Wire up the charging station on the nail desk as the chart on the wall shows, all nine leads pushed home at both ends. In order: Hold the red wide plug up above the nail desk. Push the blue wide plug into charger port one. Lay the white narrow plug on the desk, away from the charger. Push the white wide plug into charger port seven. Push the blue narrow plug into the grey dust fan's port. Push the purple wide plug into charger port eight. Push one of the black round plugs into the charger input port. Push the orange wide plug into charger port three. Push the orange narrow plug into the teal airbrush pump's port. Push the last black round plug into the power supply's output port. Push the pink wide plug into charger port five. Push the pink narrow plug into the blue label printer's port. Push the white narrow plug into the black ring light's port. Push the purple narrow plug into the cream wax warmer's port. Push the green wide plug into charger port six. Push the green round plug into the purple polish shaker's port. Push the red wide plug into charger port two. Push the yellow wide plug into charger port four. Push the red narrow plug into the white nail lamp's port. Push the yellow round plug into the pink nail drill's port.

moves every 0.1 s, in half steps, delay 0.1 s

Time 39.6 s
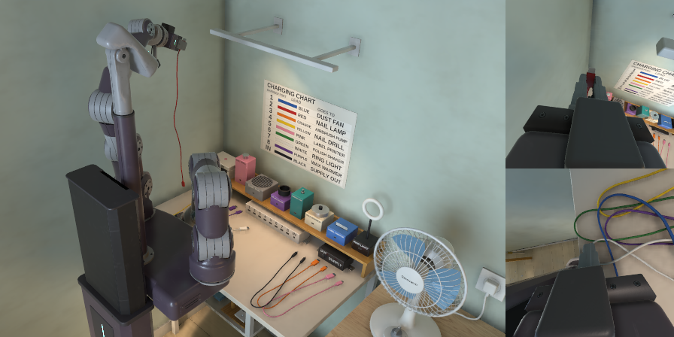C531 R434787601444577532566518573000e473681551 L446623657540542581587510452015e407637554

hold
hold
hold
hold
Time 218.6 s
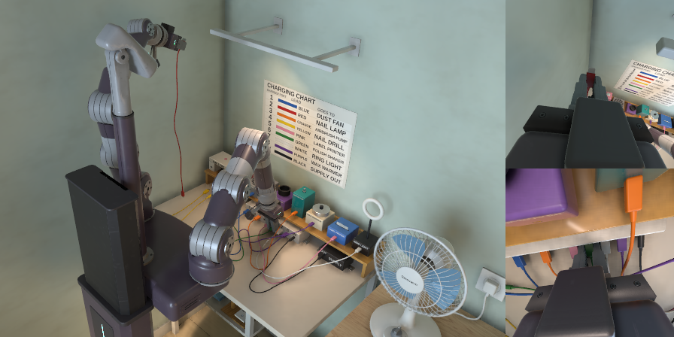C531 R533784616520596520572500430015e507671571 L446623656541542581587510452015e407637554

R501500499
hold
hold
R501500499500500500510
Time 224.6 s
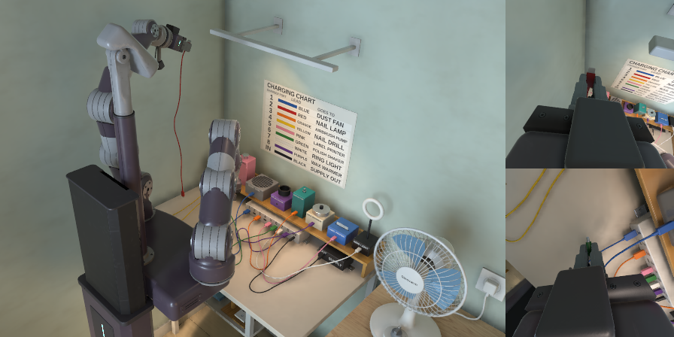C531 R486768630491597524593499537009e486664571 L451624656543543579585510448015e406637555

R543468423497538500500 L553510486496512498500
R544476422497538500500 L553510486496512498500
R547480419497538500500 L551510484496512498500
R549482421497540500500 L551510484494510497500
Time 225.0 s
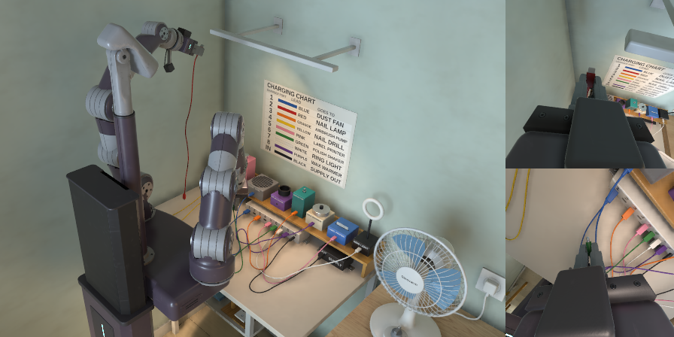C531 R495762614498597525600500510009e489652559 L463627653550545574580507441015e404636559

R549486421499540501500 L550510486494510497500
R549488423499538501500 L551510487496512498500
R550492425497538500500 L551512487496512498500
R550498425497538500500 L548514487496512498500
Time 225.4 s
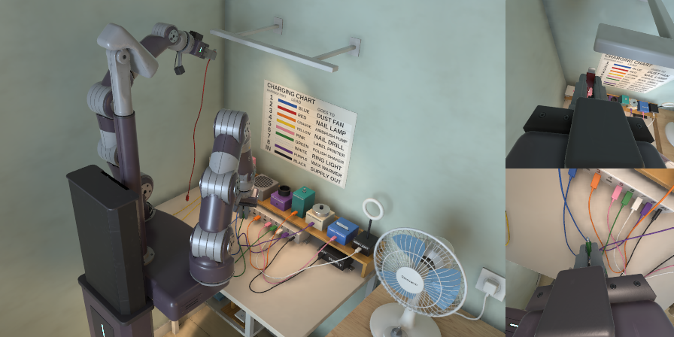C531 R505759597504597525598501481009e492646548 L474629651556547568576503435015e404636563

R551502426497538500500 L544520483496510498500
R551504429497538500500 L536530480494508500500
R551506429497540503500 L518540478491506503500
R553508431497538503500e519502468 L499548476491504505500e496500496
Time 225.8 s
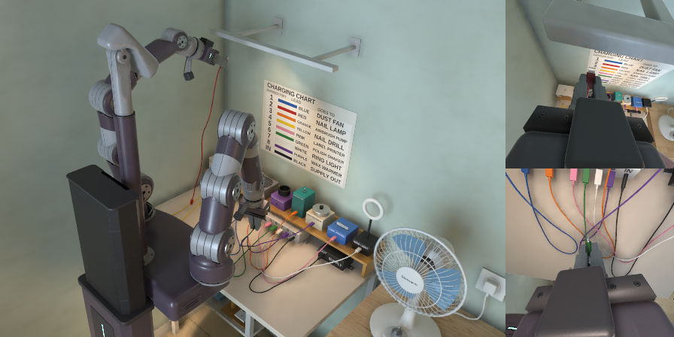C531 R515759582509597522589502454009e495643541 L482635647561550562571501430015e405635565

R547508436496534501500e515506469 L491552476493500507500e481502483
R541506444497530500500 L486554474493500507500
R529504458499522501500 L482552473491500508500
R520502472499514501500 L481554471490500510500
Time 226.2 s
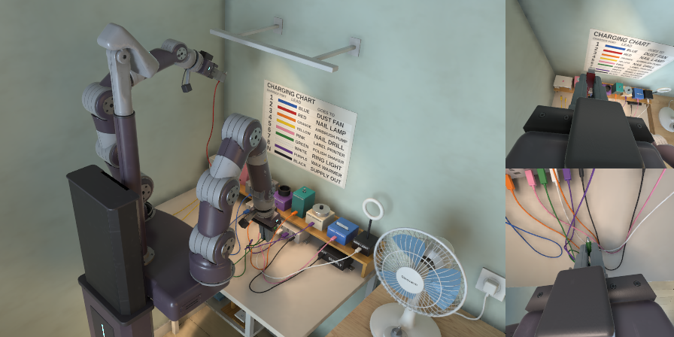C531 R524761570512598518575503434009e499643535 L480647642559556559571500429015e401636562

R512500486499508499500 L477560467486500511500
R504500493 L471566461483500514500
R500500497 L469570455480502516500
L469572455480502516500
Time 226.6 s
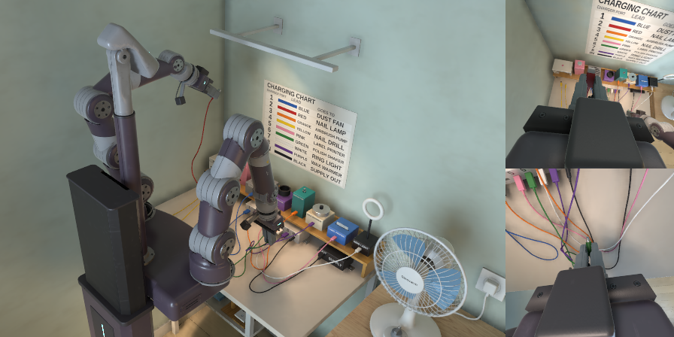C531 R526761568513598517572502431009e500643534 L475660635553566552571499429015e396637558

L469572455480500516500
L469570455480500516500
L469570455480502516500
L474574456480502516500
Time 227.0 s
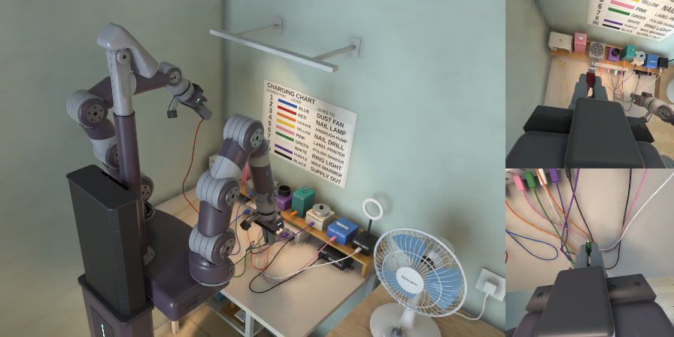C531 R526761568513598517572502431009e500643534 L468676625545579542570497429015e392639555

L481582454480502519500
L487588454478502521500
L490590457478504521500
L493590457478504521500
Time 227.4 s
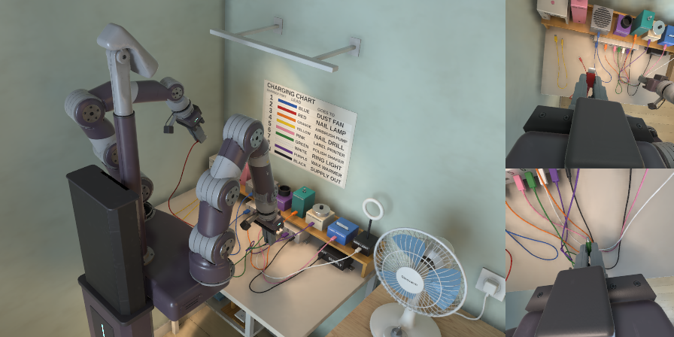C531 R526761568513598517572502431009e500643534 L464694616534590529570497429015e390639556

L492582460480504519500
L494570464481504515500
L496552473486502511500
L496536482491500508500
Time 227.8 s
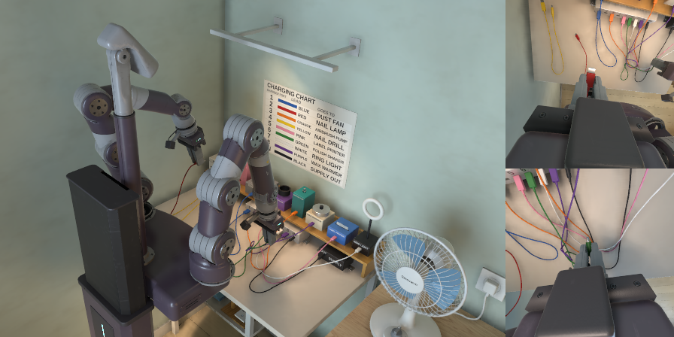C531 R526761568513598517572502431009e500643534 L463712608522596515569496427015e394637562

L497516491
L499504496
hold
hold
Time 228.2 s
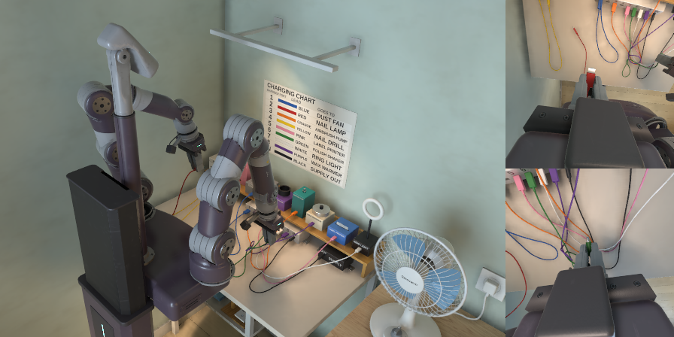C531 R526761568513598517572502431009e500643534 L463715606519597513569496428015e396636564

hold
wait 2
R500500500 L499498501
hold
hold
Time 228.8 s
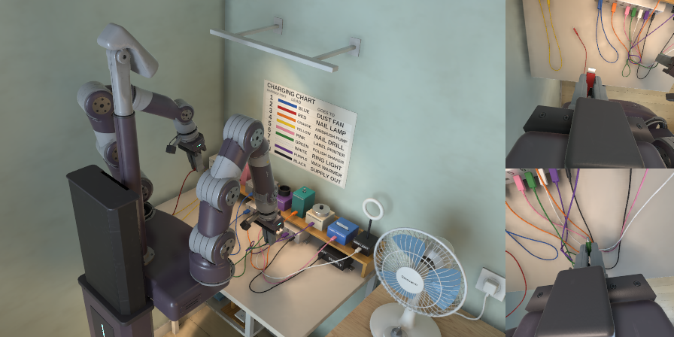C531 R526761568513598517572502431009e500643534 L463715606520597513569496428015e396636564

hold
L514516506
L531536515
L548554524501500499500
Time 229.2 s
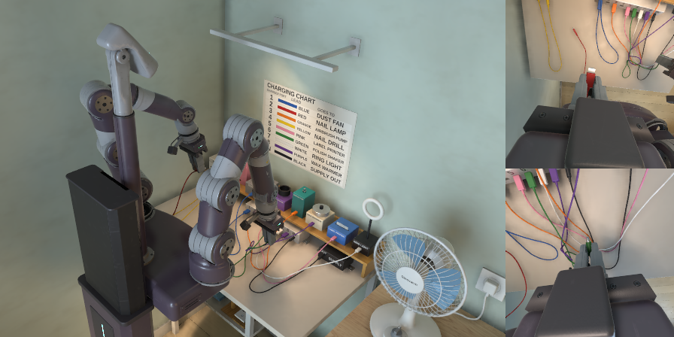C531 R526761567513598517572502431009e500643534 L465718607519597513569496428015e398636565

L560564528504500499500
L566570531506498497500
L566572528
L566572528504500496500
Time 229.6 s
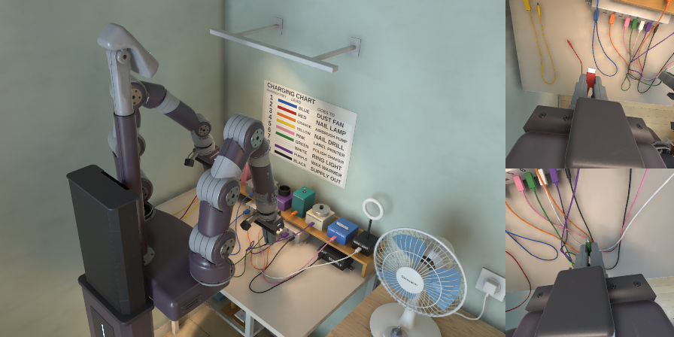C531 R527762568513598517572502431009e500643534 L478732613519597515569497428015e416634576

L566570531504500496500
R499498501 L566570531504498496500
L564572530
L564572530504498496500
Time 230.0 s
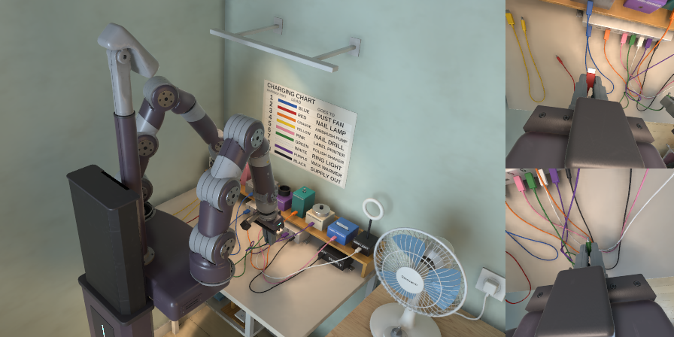C531 R527761568513598517572502431009e500643534 L492748620519597517570498429015e437639587

L562574530
L553578530506500497500
L542580529506500497500
L529576525504498496500
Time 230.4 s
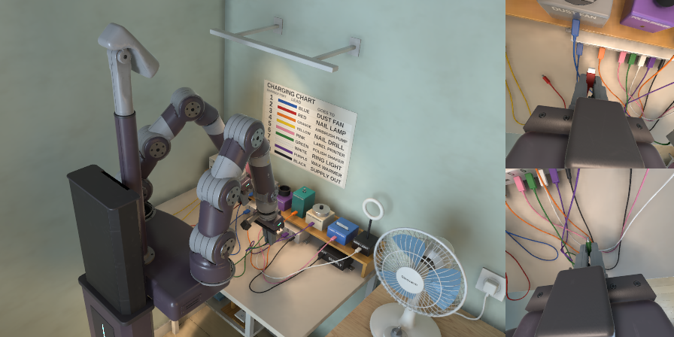C531 R527762568513598517572502431009e500643534 L504765626520596519570500429015e455651596

L516566520
L507550516
L503530509
L501514504501500499500
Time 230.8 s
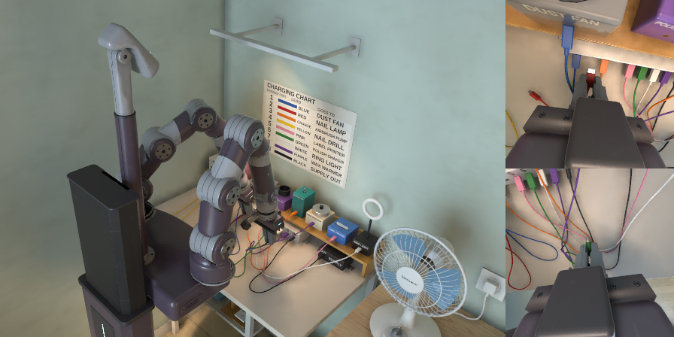C531 R527761568513598517572502431009e500643534 L508779630521596520571500430015e464663602

hold
hold
hold
hold
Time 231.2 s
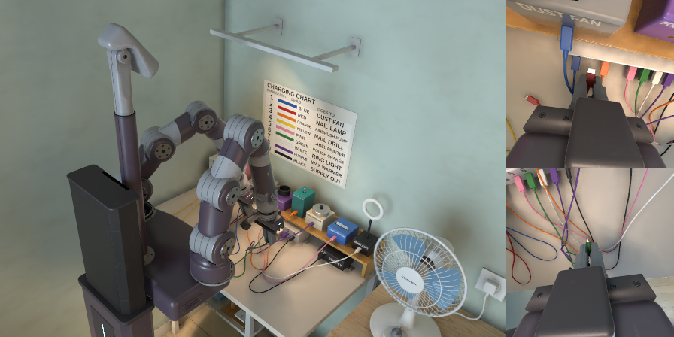C531 R527761568513598517572502431009e500643534 L508780631521595521571500430015e465665603

hold
hold
hold
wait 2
L497498497
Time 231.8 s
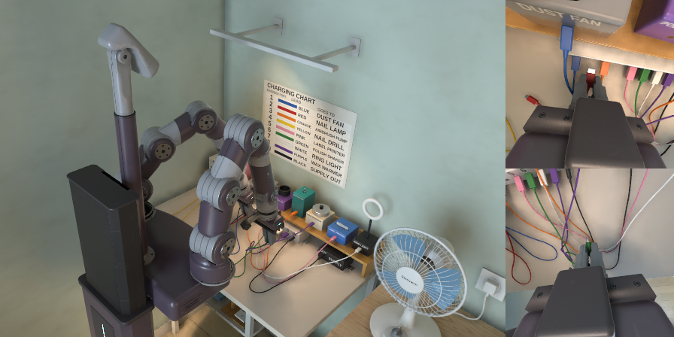C531 R527762568513598517572502431009e500643534 L508780631521595521571500430015e465664603

hold
hold
hold
L501512504
L503524509
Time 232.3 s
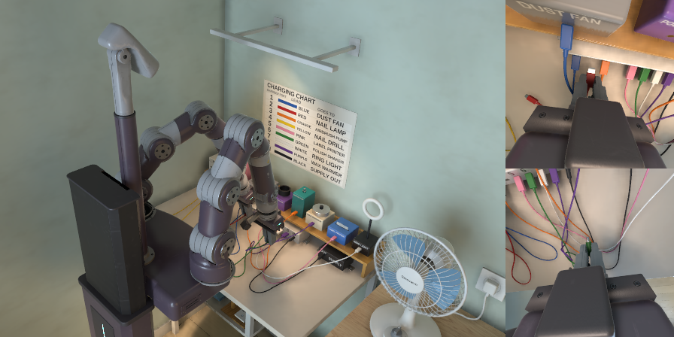C531 R527761568513598517572502431009e500643534 L508780630521595521571500430015e465664603

L503522509
L503514506
L504506504
L506500506
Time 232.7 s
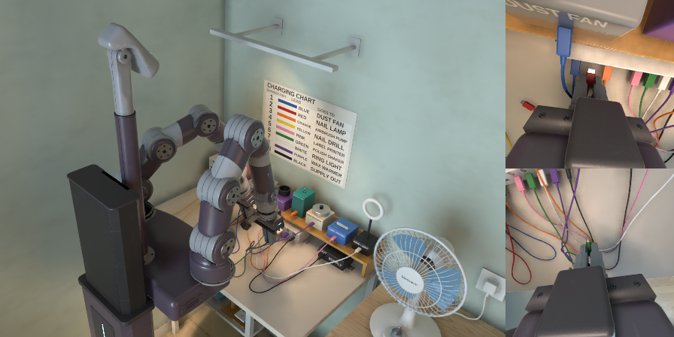C531 R527762568513598517572502431009e500643534 L509785632521596521571500430015e467669604

L506498506
L506498506
L507498507501500499500
L507498510
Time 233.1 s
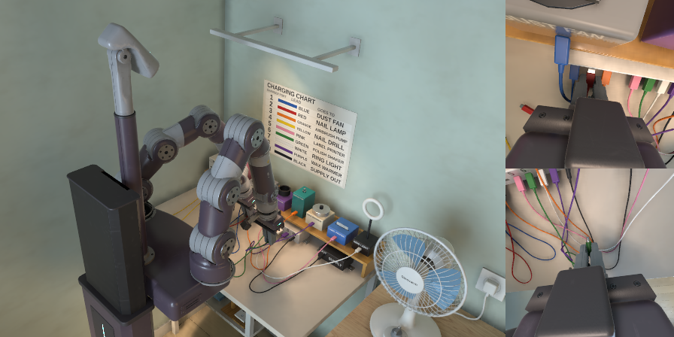C531 R527762568513598517572502431009e500643534 L511785633521596521571500430015e468669605

hold
hold
L504496504
hold
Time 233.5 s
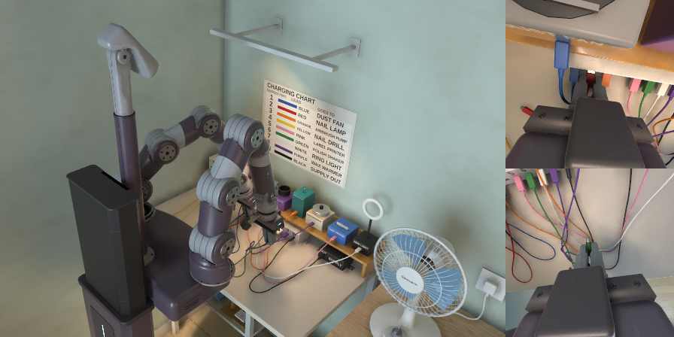C531 R527761568513598517572502431009e500643534 L511785634521596521571500430015e468670606

hold
L508498509
L510498513
L511498514
R500500500 L515498516
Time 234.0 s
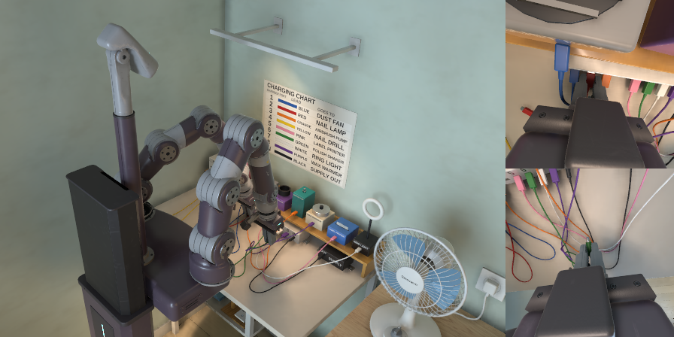C531 R526761568513598517572502431009e500643534 L511785635521596521571500429015e469670606

hold
hold
L504500504
L501500501
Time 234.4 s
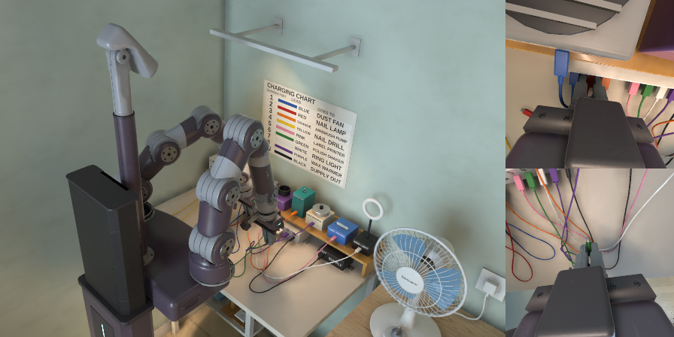C531 R526761568513598517572502431009e500643534 L512785635521596521571500430015e469670607

L500500500
hold
hold
L500500500500500500510
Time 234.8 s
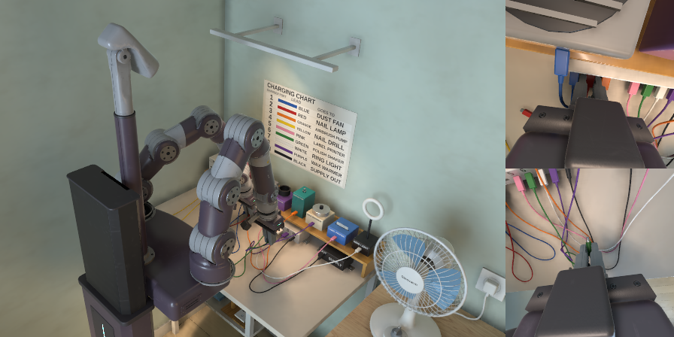C531 R527762568513598517572502431009e500643534 L512785635521595521571500430015e469670606

L500500500500500500504
L499496501
L494480497
L490460490
